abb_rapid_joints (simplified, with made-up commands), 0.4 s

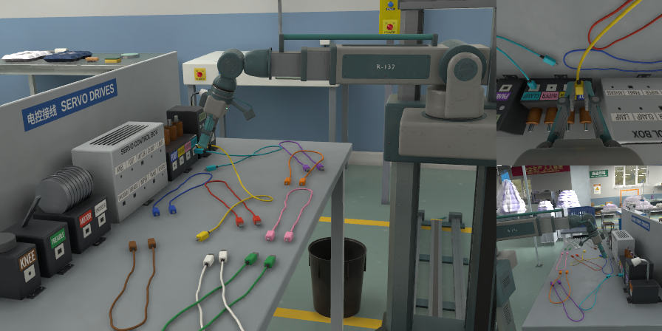R joints 78 92 53 60 -3 -70 9, 170 -646 109, 2 -37 -93, 100 5 0, 14. Torso joints 634. Base. Camera 1686 -49 537, -91 -29 -30, -29 96 -4
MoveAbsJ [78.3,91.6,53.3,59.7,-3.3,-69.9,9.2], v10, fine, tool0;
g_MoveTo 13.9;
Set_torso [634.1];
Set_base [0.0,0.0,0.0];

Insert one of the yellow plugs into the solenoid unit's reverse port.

MoveAbsJ [81.5,86.6,71.8,78.1,-3.2,-64.8,8.9], v200, fine, tool0;
g_MoveTo 0.0;
